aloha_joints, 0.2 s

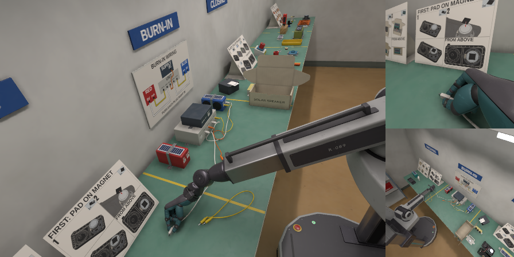R joints -10 68 163 49 -31 -3, 748 239 13, 0 68 -73, 99 -9 -9, 0, tips 16 40 123, 16 63 122, 6 37 87, -9 31 79, -18 33 71. Torso joints 702. Base. Camera 452 616 785, 29 -76 -58, -96 -25 -15
[-0.170, 1.184, 0.163, 0.848, -0.536, -0.047, 0.00, 0.016, 0.040, 0.123, 0.016, 0.063, 0.122, 0.006, 0.037, 0.087, -0.009, 0.031, 0.079, -0.018, 0.033, 0.071, 0.702, 0.000, 0.000, 0.000]

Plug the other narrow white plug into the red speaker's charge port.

[-0.172, 1.181, 0.164, 0.847, -0.537, -0.045, 0.00, 0.016, 0.054, 0.117, 0.017, 0.053, 0.120, 0.006, 0.035, 0.085, -0.009, 0.031, 0.077, -0.017, 0.033, 0.070, 0.702, 0.000, 0.000, 0.000]
